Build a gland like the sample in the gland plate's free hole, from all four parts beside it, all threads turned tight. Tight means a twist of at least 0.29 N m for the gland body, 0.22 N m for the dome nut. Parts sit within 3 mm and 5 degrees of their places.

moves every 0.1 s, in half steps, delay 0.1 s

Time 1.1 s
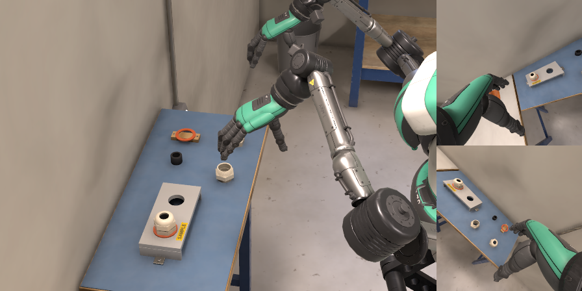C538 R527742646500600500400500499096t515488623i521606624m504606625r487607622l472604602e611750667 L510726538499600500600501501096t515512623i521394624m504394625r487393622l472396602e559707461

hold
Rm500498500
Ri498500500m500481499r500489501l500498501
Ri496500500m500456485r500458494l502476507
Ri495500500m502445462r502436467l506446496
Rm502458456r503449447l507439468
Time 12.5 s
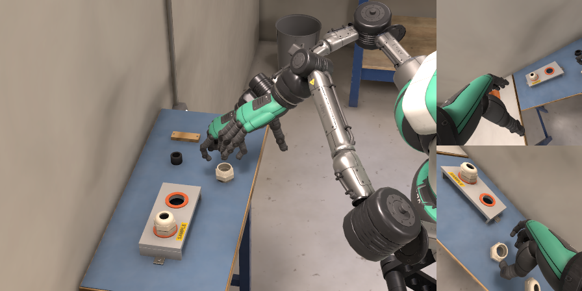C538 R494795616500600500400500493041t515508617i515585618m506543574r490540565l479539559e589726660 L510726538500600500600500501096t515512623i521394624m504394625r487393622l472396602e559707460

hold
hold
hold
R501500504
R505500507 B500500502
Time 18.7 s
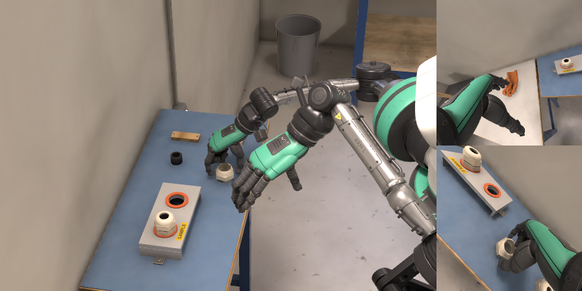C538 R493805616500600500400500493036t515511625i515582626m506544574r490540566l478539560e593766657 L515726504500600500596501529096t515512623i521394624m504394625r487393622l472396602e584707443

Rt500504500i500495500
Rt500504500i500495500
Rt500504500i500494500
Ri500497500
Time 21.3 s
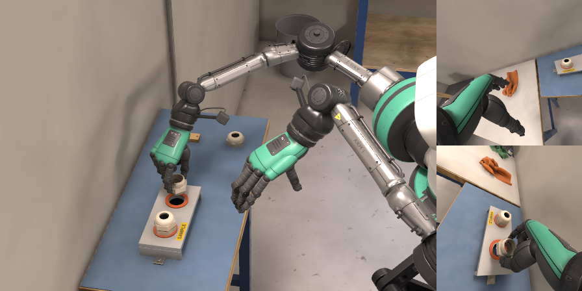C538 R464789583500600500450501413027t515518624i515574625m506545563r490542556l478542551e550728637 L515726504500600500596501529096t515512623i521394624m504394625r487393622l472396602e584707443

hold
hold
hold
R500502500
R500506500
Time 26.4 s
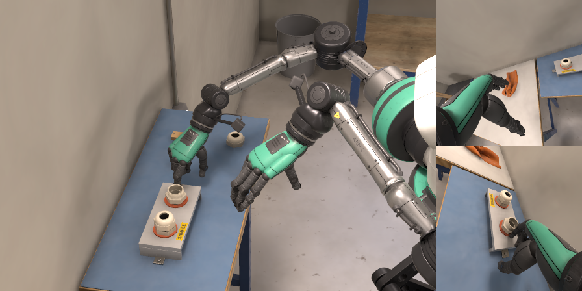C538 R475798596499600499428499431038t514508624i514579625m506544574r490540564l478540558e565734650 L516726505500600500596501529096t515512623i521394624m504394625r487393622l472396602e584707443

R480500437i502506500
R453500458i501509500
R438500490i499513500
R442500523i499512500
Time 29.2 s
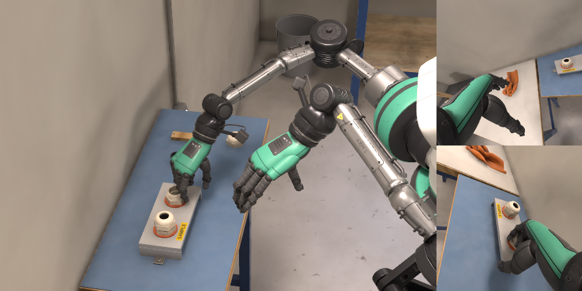C538 R472798584500600500429500429038t515508624i519578626m506543574r490540566l479539559e556729643 L516726503499600500596501529096t515512623i521394624m504394625r487393622l472396602e584707443

R456500552i498507499
R487500561i498501499
R520500557i497496500
R545498534i497492501
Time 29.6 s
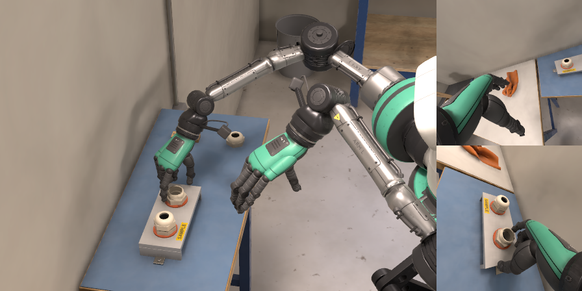C538 R465798593500600500429500430047t515508624i516596624m506543574r490540566l479539559e557731644 L515726504500600500596500529096t515512623i521394624m504394625r487393622l472396602e584707443

R561498506i499489501
R557498475i502489501
R545500446i503492501
R515502434e482488488
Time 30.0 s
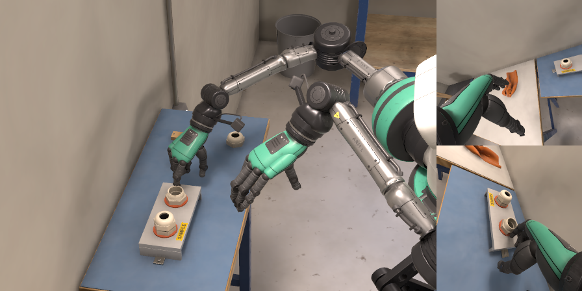C538 R475798596499600499428499431039t515508624i513580625m506543574r490540566l479539559e565735650 L515725505500600500596501529096t515512623i521394624m504394625r487393622l472396602e584707443

R481500436i502505500e460476470
R449500453i501509500
R423500474i499514500
R424500493i498517500
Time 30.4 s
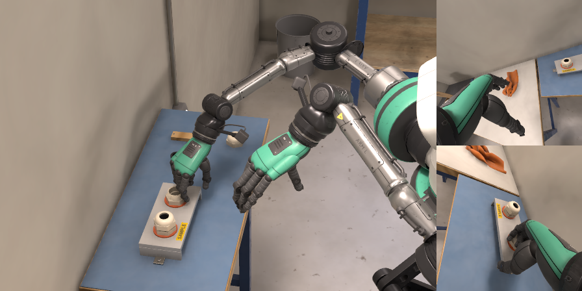C538 R473798584500600500429500429035t515508624i518573625m506543574r490540566l479539559e559731645 L516725503499600500596501529096t515512623i521394624m504394625r487393622l472396602e584707443

R453502501i498510499
Ri499501500
Ri499497500
hold
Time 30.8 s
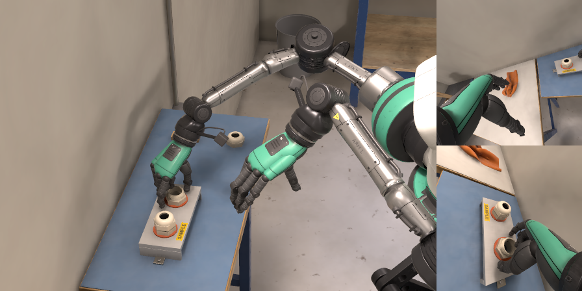C538 R463798584500600500429500430044t515508624i516590625m506543574r490540566l479539559e551729639 L515726504500600500596500529096t515512623i521394624m504394625r487393622l472396602e584707443

hold
Ri500499500
R500500500500514500500t500504500i500494500
R500498500500540500500
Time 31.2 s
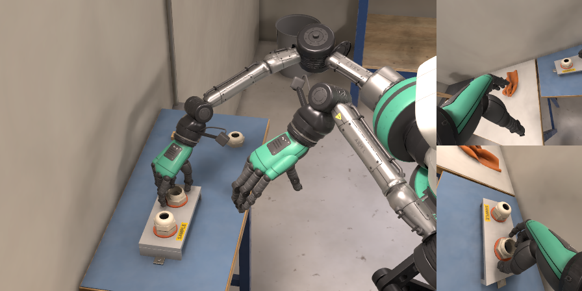C538 R463798584500600500429500430042t515508624i515586625m506543574r490540566l479539559e552729639 L515726504500600500596500529096t515512623i521394624m504394625r487393622l472396602e584707443

R502498499500558500500t500504500i500494500
R502498499500566500500t500504500i500495500
R502498499500554500500i500495500
R499498498500530500500t500503500i500495500
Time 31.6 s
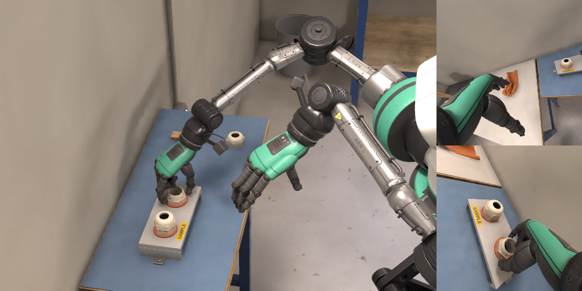C538 R463798584500600500407500462033t515513624i515578625m506543574r490540566l479539559e553720636 L516726504499600500596501529096t515512623i521394624m504394625r487393622l472396602e584707443

R500500500500526500500t500504500i500496500
R500500500500546500500t500504500i500501500
R500500500502568499500t500504500
R500498500502580499500i500496500
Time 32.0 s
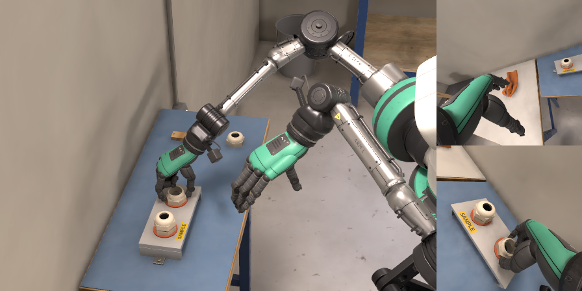C538 R463798584500600500401500488029t515516624i515576625m506543574r490540566l479539559e551714631 L515726504500600500596500529096t515512623i521394624m504394625r487393622l472396602e584707443

R500498500500584500500t502516497i502480496m500500498r500500498l500501498
R499498498500586500500t504529492i504468491m500500497r500500497l501500497e466500451
R499500498500586500500t504535489i504465488m500500497l501500497e463522461
R499498498500586500500t505536489i504465488m500500497r500500497l501500497e459530456
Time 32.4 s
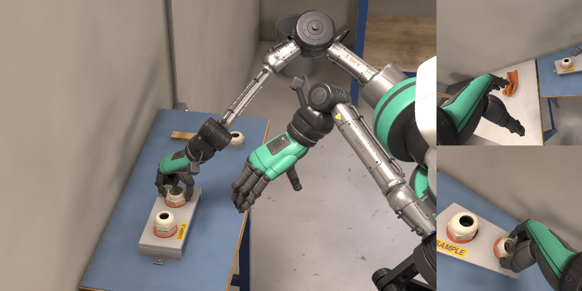C538 R463798584500600500407500537027t514517624i516574625m506543572r490540564l479539558e547712624 L515726504500600500596501529096t515512623i521394624m504394625r487393622l472396602e584707443

R500498500500586500500m500500497r500500497e461526449
R500498500499586498500t506537489m500500497l500500498
R500498500499586498500m500500497r500500497l500500498e464524437
R500498500502586499500t511537489m500500497l500500498e463540439
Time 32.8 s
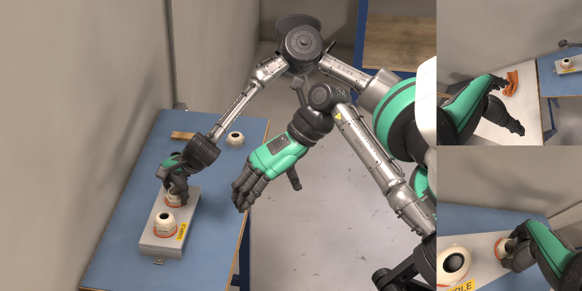C538 R463798584500600500443500582026t510517624i515573625m506543568r490540561l479539555e539717614 L515726504499600500596501529096t515512623i521394624m504394625r487393622l472396602e584707443

R502498499502574499500
R504498499500546500500t518537489m500500497r500501498l500501498
R502498499500486500500t522537489
Rt525537489m500501498
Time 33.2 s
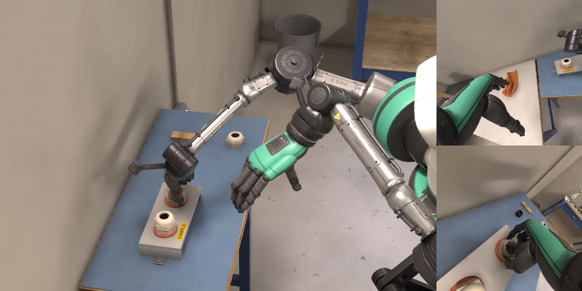C538 R463798584499600501486499599025t500519623i519573625m507543565r490540558l479540553e534723604 L515726504500600500596500529096t515512623i521394624m504394625r487393622l472396602e584707443

Rt526537489r500501499l500501499
hold
hold
Rt515526495i501477494
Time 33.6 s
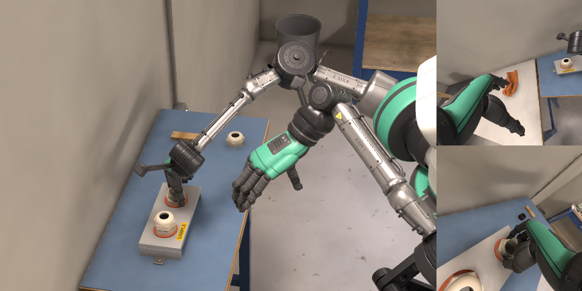C538 R463798584499600501473499596026t506517624i518573625m506544563r490541557l478541551e535721607 L516726504499600500596501529096t515512623i521394624m504394625r487393622l472396602e584707443

Rt504506500i500494499
Rt500499500i500501500
Rt500499500i499501500
R500500500500504500500t501498500i499502500
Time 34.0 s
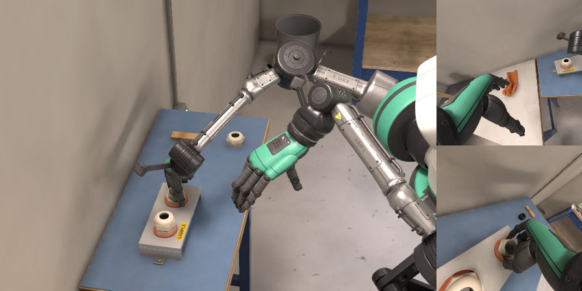C538 R463798584499600500474499596029t504515624i518575626m506544563r490542557l478541551e535721607 L515726504500600500596501529096t515512623i521394624m504394625r487393622l472396602e584707443

R500494500t502498500i500502500
R501470502499498498500t505493500i500507500m500499503r500499502l500499501
R500444511497492499500t508490500i498513500m500500506r500497503l501497503
R500438545497480499500t508493501i498509500m500500506r500499506l501498505
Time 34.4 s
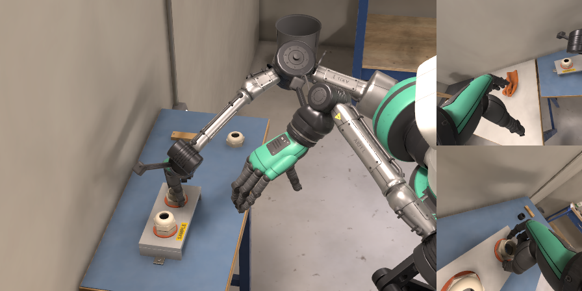C538 R463794584500600500473500596036t508511624i518580626m506544565r490541558l478541552e536719609 L515726504500600500596500529096t515512623i521394624m504394625r487393622l472396602e584707443

R498452582500468500500t505498501i498503500m500500506r500500504
R498476608500462500500t503502500m500500505r500500503
R497494617500462500500m500500504r500500502l500500502
R497508617500462500500r500500502
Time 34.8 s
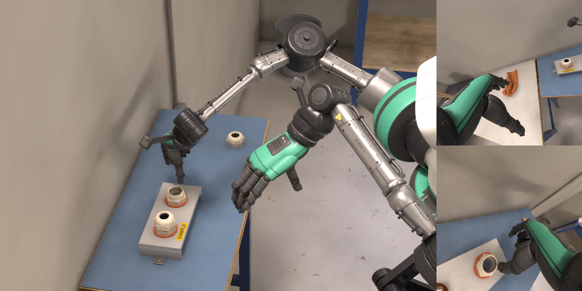C538 R462786598500600500456500590043t514506624i516586626m506544572r490540562l479539556e543717621 L516726504500600500596500529096t515512623i521394624m504394625r487393622l472396602e584707443

R496514615500462500500t500501500r500500502l500500502
R496522611500462500500r500500502
R497528607500462500500l500500502
R496532583501462502500
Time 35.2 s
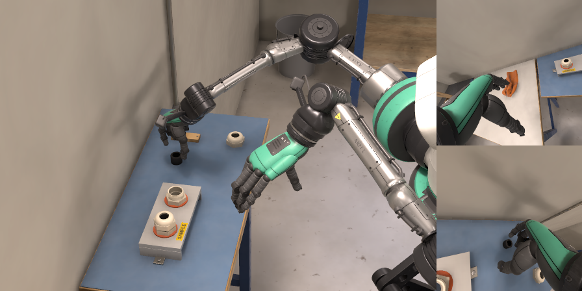C538 R461790624501600500432501573041t515508624i515585626m506544574r491540565l479539558e556725642 L515726504500600500596500529096t515512623i521394624m504394625r487393622l472396602e584707443

R499532556501464502500
R498520529501476502500
hold
hold
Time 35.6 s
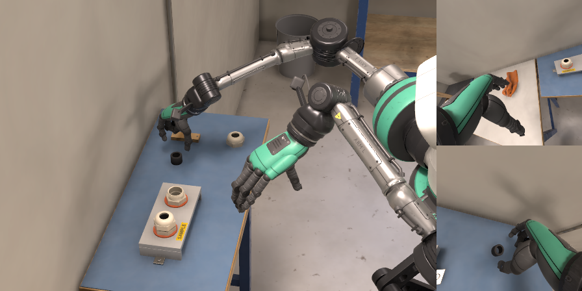C538 R461795634501600500419501558041t515508624i515585626m506544574r490540566l478539559e561730647 L515726504500600500596501529096t515512623i521394624m504394625r487393622l472396602e584707443

hold
hold
R500512500t500505500i500496499
R499528498i500491499
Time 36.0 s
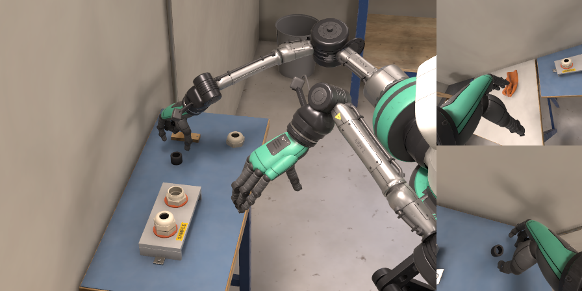C538 R461795634500600500418500558041t515508624i515585626m506544574r490540566l478539559e561730647 L515726504500600500596501529096t515512623i521394624m504394625r487393622l472396602e584707443

R499540498t500505500i500495500
R499540498t500504500i500495500
R500536500t500504500i500497500
R502526499
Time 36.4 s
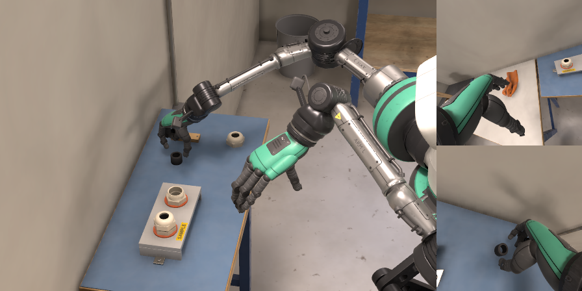C538 R460803634500600500418500558031t515514624i515578625m506544574r490540566l478539559e559731646 L515726504500600500596501529096t515512623i521394624m504394625r487393622l472396602e584707443

R502514499i500497500
Rt501510499i501489499m500500498r500501499l501501498
Rt500502500i500498500m500500501r500500501l501500500
R500498500i499503500
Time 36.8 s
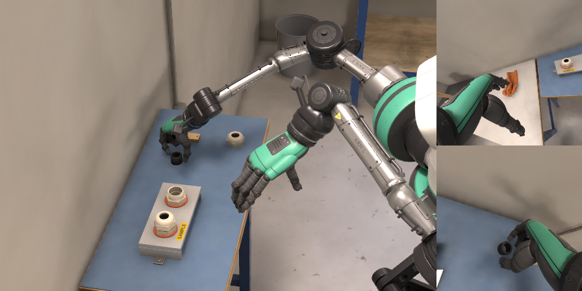C538 R461805634500600500418500558021t515521624i516570625m506544573r491540565l479539559e559731646 L515726504499600500596501529096t515512623i521394624m504394625r487393622l472396602e584707443

Rl500500501
hold
Rt500502500i500498500
Rt500505500i500496500
hold
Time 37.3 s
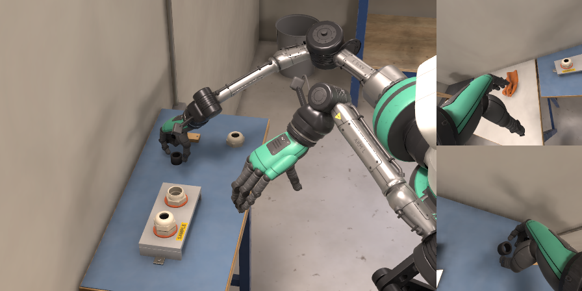C538 R461805634500600500418500558026t515519624i515575625m506544575r491540566l479539559e559731646 L515726504500600500596501529096t515512623i521394624m504394625r487393622l472396602e584707443

Rt500504500i500496500
Rt500504500i500496500
Ri500496500
Rt500503500i500496500
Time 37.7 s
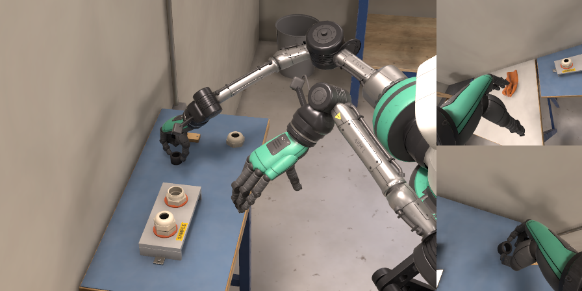C538 R461805634500600500418500558017t515525624i515570625m507544575r491540566l479539559e559731646 L515726504500600500596501529096t515512623i521394624m504394625r487393622l472396602e584707443

Rt500501500i500499500
Rt500505499i501495499m500500498r499501498l500500499
Rt500510498i501491498m500500497r500500497l500500497
R501496497t500511497i501490497m500500497r500500497
R502476488500494500500t501511497i501489497m500500497r500500497
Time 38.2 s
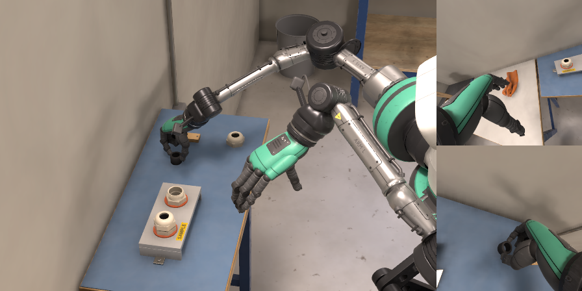C538 R461805634500600500418500558015t515526624i515568625m507544572r490540564l479539558e559731646 L515726504500600500596501529096t515512623i521394624m504394625r487393622l472396602e584707443

R502454473500488500500m500500497r500500497l501501498
R501440444498480501500m500500497r500500497l501501498
R504442417500476500500m500500497r500500497l501501498
R505446399500472500500m500500497r500500497l500500498e492484490
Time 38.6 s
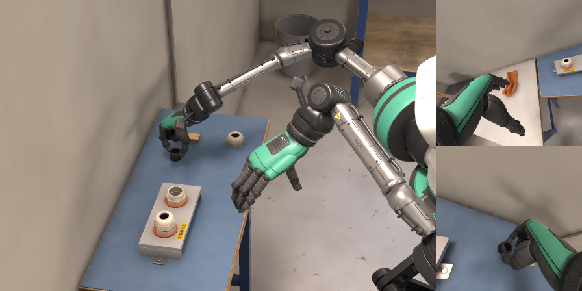C538 R461797626500600499413500549014t515527624i515568625m507544569r490540561l479540555e560729646 L515726504500600500596501529096t515512623i521394624m504394625r487393622l472396602e584707443

R506450395500472500500
R506456395500472500500m500500497r500501497l500500498
R506458395500472500500
R508464394499472498500m500500497l500501498
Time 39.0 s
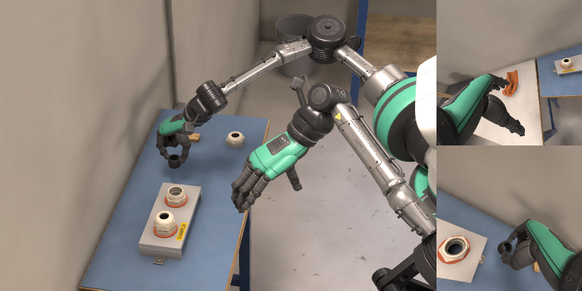C538 R462787605500600500405500532014t515527624i515568625m507544565r491540558l479540553e557724642 L515726504500600500596500529096t515512623i521394624m504394625r487393622l472396602e584707443

R505470397498472501500
R506486416498472501500m500501498r499501499
R504500440498474501500
R501504470500482500500
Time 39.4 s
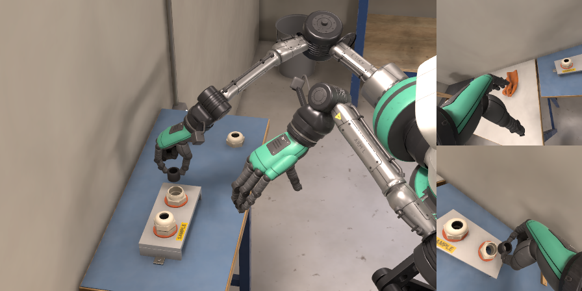C538 R463782587500600500401500515014t515527624i515568625m507544563r490541557l478541551e554720637 L515726503500600500596501529096t515512623i521394624m504394625r487393622l472396602e584707443

Rr500502499l500501500
hold
hold
hold
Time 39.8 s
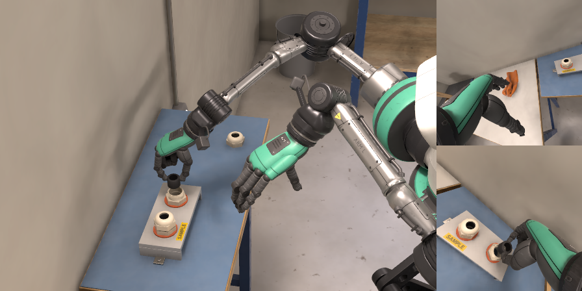C538 R463783584500600500400500507015t515527624i515568625m507545562r490543555l478542551e553719636 L515726504500600500596501529096t515512623i521394624m504394625r487393622l472396602e584707443

R502502499504500499500
R504506499514500499500
R505510496525500499500
R502510493530500499500
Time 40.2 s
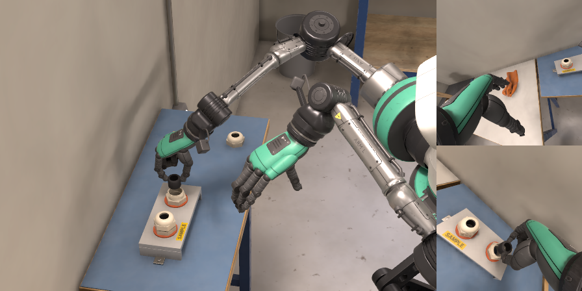C538 R464784584501600509400500507015t515527624i515568625m507545562r490543555l478542551e551717633 L515726504500600500596501529096t515512623i521394624m504394625r487393622l472396602e584707443

R500510494525500499500
R500512496514500499500
R502512499
R501510502
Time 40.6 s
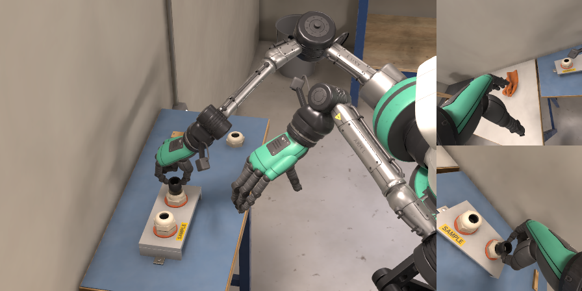C538 R464786583501598521400500507015t515527624i515568625m507545562r490543555l478542551e548715629 L515726503500600500596500529096t515512623i521394624m504394625r487393622l472396602e584707443

R500508500
R501506497496500500500
R501504497489500500500
R501502502479500502500
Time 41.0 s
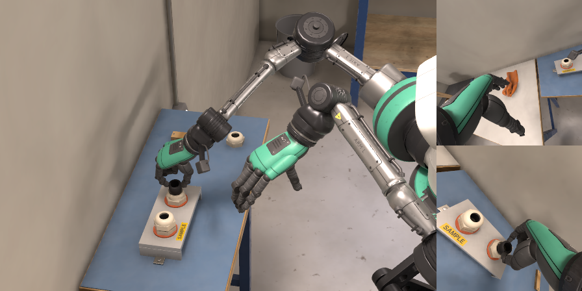C538 R464788583502598519400500507015t515527624i515568625m507545562r490543555l478542551e548716628 L515726504500600500596501529096t515512623i521394624m504394625r487393622l472396602e584707443

R501502508475500503500
R502504510475502503500
R501506508479502502500
R501510504
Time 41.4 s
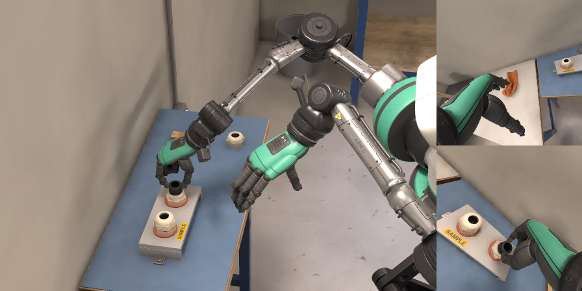C538 R464789584500600501400500508015t515527624i515568625m507545562r490543555l478542551e552720636 L515726504499600500596501529096t515512623i521394624m504394625r487393622l472396602e584707443

R501512502
R500512500
R500510500
hold
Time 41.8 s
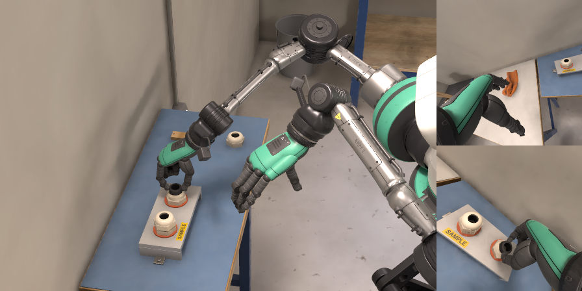C538 R464792584500600500400500508015t515527624i515568625m507545562r490543555l478542551e552721636 L515726504500600500596500529096t515512623i521394624m504394625r487393622l472396602e584707443

hold
Rt501510498i501490498
Rt501504499i501496499
Rt500499500i500501500
Rt500499500
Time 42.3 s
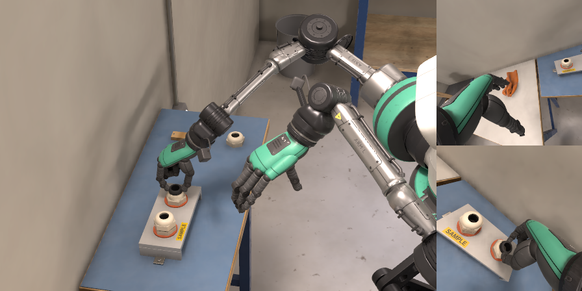C538 R464792584500600500400500508015t515526624i515568625m507545562r490543555l478542551e552721636 L515726504499600500596501529096t515512623i521394624m504394625r487393622l472396602e584707443

Rt500498500i500502500
R500500500500502500500t500498500i500502500
Rt500496500i500504500
R501496502t500490500i500511500m500499505r500498504l501498503
R501474504500496500500t500485500i500514500m500498507l500499503
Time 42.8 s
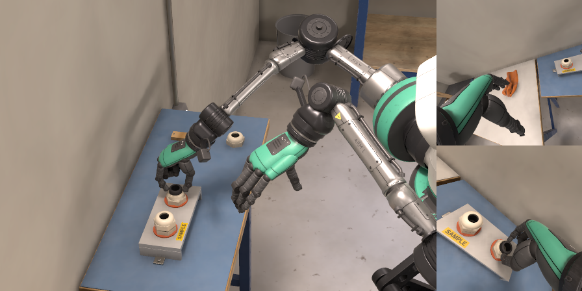C538 R464792584500600500400500509021t515522624i515572625m507545562r490543556l478542551e552721636 L515726504500600500596500529096t515512623i521394624m504394625r487393622l472396602e584707443

R507452512500490500500m500499508r500498507l500499504
R523450542500482500500m499500506r500500504l500499502
R540468575500476500500m499500505r500500503l501498504
R552486594500472500500r500500502
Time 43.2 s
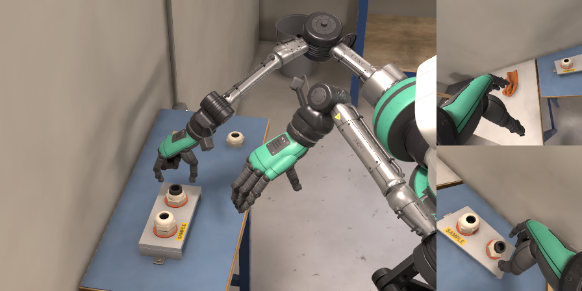C538 R466784589500600500400500500040t515509624i515585625m506543572r490541562l478540555e560725645 L515726503500600500596500529096t515512623i521394624m504394625r487393622l472396602e584707443

R553496597500470500500m500500502r500500502l501499503
R553506595499468498500r500500502
R550510594499468498500r500500502l500500502
R550512594500470500500e569610518
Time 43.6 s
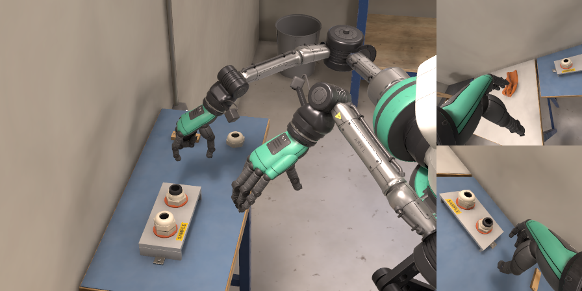C538 R477784609500600500402500479041t515508624i515585625m506543574r490541565l479539559e576748656 L515726504500600500596500529096t515512623i521394624m504394625r487393622l472396602e584707443

R551514598502470499500r500499501e562594506
R554516599502470499500e558576499
R551516598502470499500
R551522598502472499500
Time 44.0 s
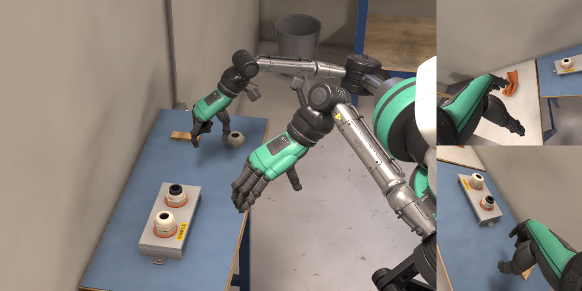C538 R486786625499600500408499462041t515508624i515585625m506543574r490540566l479539560e586762657 L515726504500600500596500529096t515512623i521394624m504394625r487393622l472396602e584707443

R550524599501470497500
R548530595501470497500
R545532588502470499500
R535536566502470499500
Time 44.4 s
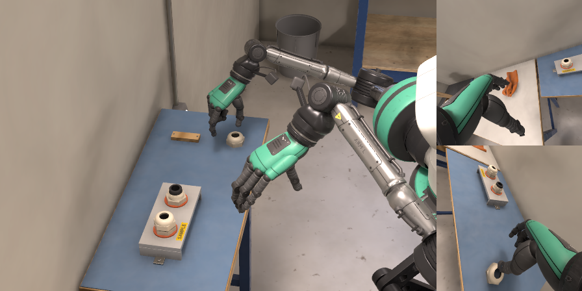C538 R497792647500600500419500442041t515508624i515585625m506543574r490540566l479539560e594772655 L515726504500600500596500529096t515512623i521394624m504394625r487393622l472396602e584707443

R523532542500472500500
R510520520500482500500
hold
hold
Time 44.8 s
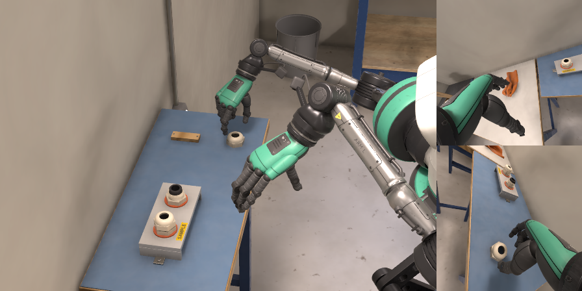C538 R501798655499600499429499430041t515508624i515585625m506543574r490540566l479539560e594772654 L515726504500600500596501529096t515512623i521394624m504394625r487393622l472396602e584707443

hold
R500512500501500497500t500504501i500496501
R497528499t500508500i501492500m500500498r500500498l500501498
R497540499t500503500i500497500m501500500r500501500l500500499
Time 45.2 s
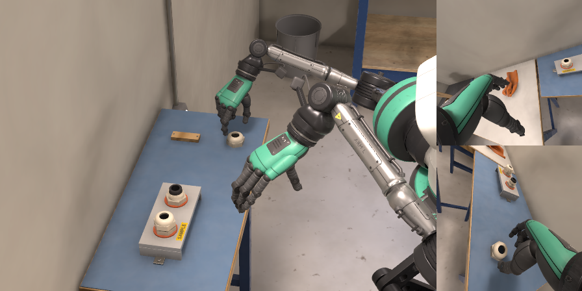C538 R501798655500600500429500430040t515509624i515585625m506543574r490540566l479539560e594772654 L516726504499600500596501529096t515512623i521394624m504394625r487393622l472396602e584707443

R497542499502502499500t500499500i500501500m500500501r500500501
R500534500m500500501r500500501l500500501e508504499
R502524499e504502500
R502512499e504502500
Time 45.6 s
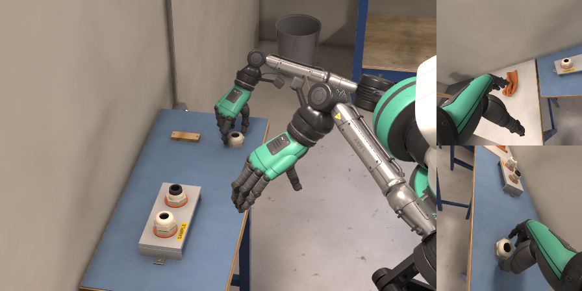C538 R501807655501600501429502430037t515511624i515582625m506543574r490540566l478539559e595773654 L515726504500600500596501529096t515512623i521394624m504394625r487393622l472396602e584707443

Re502502499
hold
hold
R500500500
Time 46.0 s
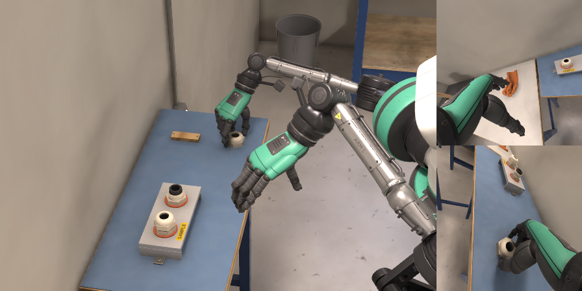C538 R501808654501600501429501430037t515510624i515582625m506543574r490540566l478539560e595774654 L515726504499600500596501529096t515512623i521394624m504394625r487393622l472396602e584707443

Rt500503500i500497500
Rt500505500i500495500
Rt500505500i500495500
Rt500504500i500495500
Rt500504500i500495500
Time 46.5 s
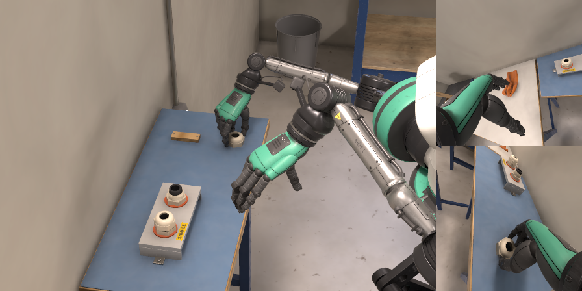C538 R501808654501600501429501430031t515514624i515578625m506543574r490540566l478539560e595774654 L515726504500600500596500529096t515512623i521394624m504394625r487393622l472396602e584707443

Rt500504500i500495500
Rt500501500i500498500
Rt501506499i501493499m500500499r500500499l501500499
Rt501512498i502487498m500500497r500500497l501500497
Rt501516497i502484497
R499496498m500500497r500500497
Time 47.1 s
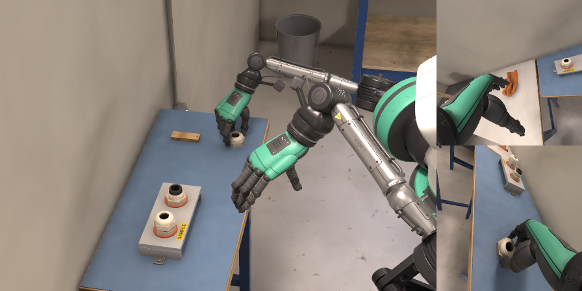C538 R501808654501600501429501430027t515517624i516574626m506543572r490540564l479539558e595774654 L515726504500600500596501529096t515512623i521394624m504394625r487393622l472396602e584707443

R496476491499498503500t500517497i501483496m500500497r500500497l501500498
R489454478497496503500t501516497m500500497r500500497l501500498
R475444454499494503500m500500497r500500497l500500498
R464446430500492500500m500500497r500500497l500500498
